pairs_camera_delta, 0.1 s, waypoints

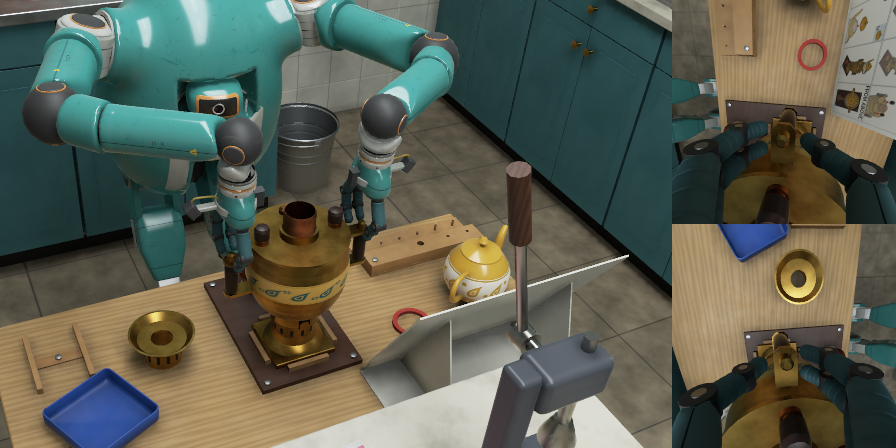R -170 50 1417, -12 73 68, -43 -65 62, 32, tips 0 -25 145, 12 24 147, -12 24 147. L 44 -1 1514, -13 72 68, 43 66 -61, 32, tips 0 25 145, 12 -24 146, -12 -24 146. Base. Camera 1163, 7 -80 -60

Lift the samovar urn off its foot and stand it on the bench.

R: position x=-2 y=+18 z=+16 rotation rx=-0.1 ry=+0.4 rz=+0.4 grip=-14 thumb thumb_x=+0 thumb_y=+11 thumb_z=-3 index index_x=+0 index_y=-9 index_z=-2 middle middle_x=+0 middle_y=-9 middle_z=-2 | L: position x=-3 y=+18 z=+14 rotation rx=-0.3 ry=+0.3 rz=-0.3 grip=-15 thumb thumb_x=+0 thumb_y=-12 thumb_z=-4 index index_x=+0 index_y=+9 index_z=-3 middle middle_x=+0 middle_y=+9 middle_z=-3 | base forward=+0 left=+0 turn_left=+0.0
